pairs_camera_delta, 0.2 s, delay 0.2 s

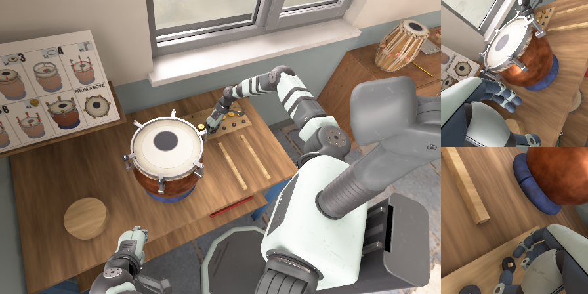R -34 -72 1237, -13 55 83, -67 56 -48, 13, tips 14 21 90, 14 58 92, 5 36 62, -8 34 55. L -193 253 634, -10 54 84, 9 84 -53, 43, tips 13 -12 105, 20 -67 105, 5 -67 105, -8 -34 55. Base. Camera 1012, 13 -54 -83

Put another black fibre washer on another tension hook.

R: position x=+0 y=+0 z=+0 grip=-9 thumb thumb_x=+0 thumb_y=+5 thumb_z=+0 index index_x=+1 index_y=-8 index_z=+0 middle middle_x=+0 middle_y=+0 middle_z=+0 ring ring_x=+0 ring_y=+0 ring_z=+0 | L: position x=+0 y=+0 z=+0 rotation rx=+0.1 ry=+0.0 rz=+0.0 grip=-1 thumb thumb_x=+0 thumb_y=+0 thumb_z=+0 index index_x=+0 index_y=+0 index_z=+0 middle middle_x=+0 middle_y=-1 middle_z=+0 ring ring_x=+0 ring_y=+0 ring_z=+0
